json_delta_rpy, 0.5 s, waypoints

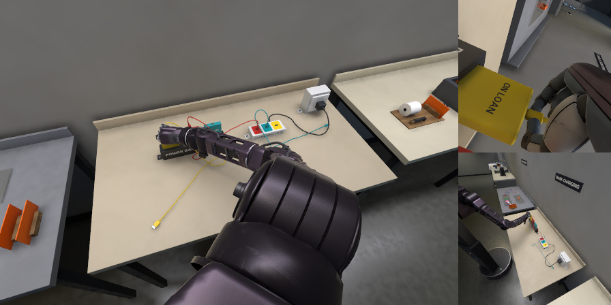R 548 -433 133, 77 -53 -34, 59 81 7, 0, tips 13 29 89, 15 47 92, 6 38 53, -8 36 47, -18 35 43. Base. Head -61 53. Camera 84 -67 718, 29 -53 -80, -88 -48 0

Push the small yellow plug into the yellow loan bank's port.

{"arm": {"position": {"x": -2.5, "y": -0.5, "z": -8.4}, "rotation": {"roll": 2.2, "pitch": -1.7, "yaw": 0.0}, "grip": 0.01, "thumb": {"thumb_x": 5.2, "thumb_y": 16.5, "thumb_z": -8.7}, "index": {"index_x": 4.0, "index_y": -16.7, "index_z": -11.3}, "middle": {"middle_x": 0.0, "middle_y": 0.1, "middle_z": 0.0}, "ring": {"ring_x": -0.4, "ring_y": -0.5, "ring_z": 0.3}, "little": {"little_x": 0.5, "little_y": -0.8, "little_z": 0.7}}, "head": {"pan": 0.1, "tilt": 0.0}}
